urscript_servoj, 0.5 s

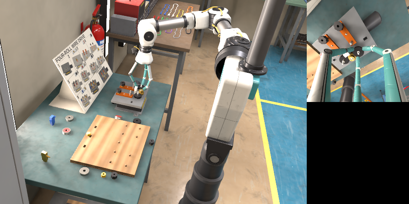R joints 95 78 -106 106 -92 78 -1, 425 -379 100, 0 1 -100, -87 -50 -1, 31, tips 0 -21 199, 20 11 199, -19 11 199. Torso joints 428. Camera 86 879 918, 17 -80 -57, -95 -29 12
servoj([1.6563, 1.3600, -1.8507, 1.8573, -1.6137, 1.3656, -0.0250])
rq_move(210)
set_thumb([0.000, -0.021, 0.199])
set_index([0.020, 0.011, 0.199])
set_middle([-0.019, 0.011, 0.199])
set_torso([0.428])

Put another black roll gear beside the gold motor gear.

servoj([1.6361, 1.3522, -1.8572, 1.8505, -1.6237, 1.3401, -0.0220])
rq_move(232)
set_thumb([0.000, -0.010, 0.197])
set_index([0.002, 0.002, 0.193])
set_middle([-0.002, 0.002, 0.194])
